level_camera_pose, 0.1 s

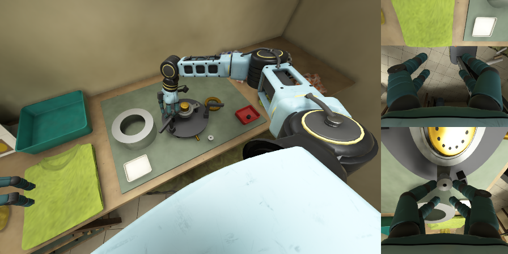R -106 531 399, -18 96 -19, 54 -7 -84, 26, tips 18 -20 131, 19 21 131, -19 17 131, -19 -17 131. L -407 351 12, 2 100 1, 89 -3 46, 62, tips 19 39 131, 19 -39 131, -19 -39 131, -19 39 131. Base. Head -34 59. Camera 664, 0 86 51, 100 0 0
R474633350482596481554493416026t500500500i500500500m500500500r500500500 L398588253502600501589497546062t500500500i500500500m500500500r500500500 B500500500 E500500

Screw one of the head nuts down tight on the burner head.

R474633350482597481554493416007t500518492i500472487m500476487r500525487
